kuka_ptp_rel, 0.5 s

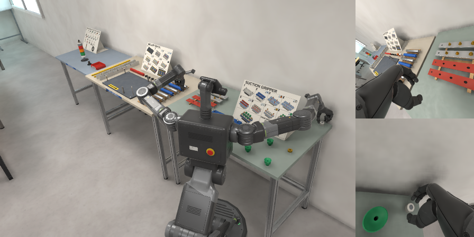R joints 103 57 -108 52 70 -60 57, 607 -613 887, -1 0 -100, 60 -80 0, 36, tips 15 21 125, 24 72 126, 6 73 125, -10 40 66, -22 39 59. L joints 115 63 -89 99 68 -90 63, 539 383 1044, 0 -1 -100, -87 -50 0, 33, tips 15 -23 124, 23 -71 125, 6 -71 125, -10 -40 66, -22 -39 60. Torso joints 223. Base. Camera -1194 -499 2066, 73 40 -55, 42 -90 -11

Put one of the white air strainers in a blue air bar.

R: PTP_REL {A1 -1.44, A2 0.00, A3 0.13, A4 -0.04, A5 -0.32, A6 1.15, A7 0.76}
R: GRIP(18.6)
R: SET_thumb({thumb_x 0.2, thumb_y 7.4, thumb_z 0.1})
R: SET_index({index_x 0.0, index_y -10.2, index_z 0.1})
R: SET_middle({middle_x 0.0, middle_y -8.5, middle_z 0.0})
L: GRIP(33.6)
